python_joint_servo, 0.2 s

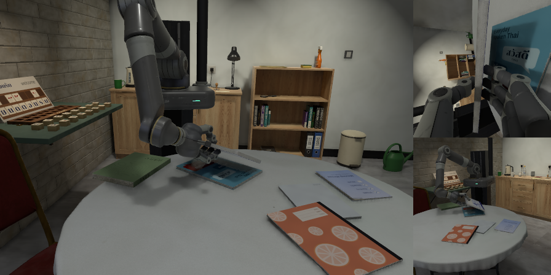R joints 24 56 16 107 1 89 -4, 396 107 106, -57 72 -41, 25 -32 -91, 7, tips 0 -22 175, 30 9 176, 0 8 177, -30 8 177. Torso joints 746. Base. Camera 1353 -110 434, -94 20 -29, 20 98 2
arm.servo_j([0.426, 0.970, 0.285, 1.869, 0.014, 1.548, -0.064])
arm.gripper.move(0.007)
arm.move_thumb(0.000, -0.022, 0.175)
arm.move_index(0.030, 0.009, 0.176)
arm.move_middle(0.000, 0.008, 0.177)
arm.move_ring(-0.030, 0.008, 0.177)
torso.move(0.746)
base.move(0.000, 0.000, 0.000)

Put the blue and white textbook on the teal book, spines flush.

arm.servo_j([0.426, 0.991, 0.281, 1.859, 0.015, 1.538, -0.070])
arm.gripper.move(0.000)
arm.move_thumb(0.000, -0.014, 0.172)
arm.move_index(0.030, 0.005, 0.175)
arm.move_middle(0.000, 0.004, 0.176)
arm.move_ring(-0.030, 0.004, 0.176)
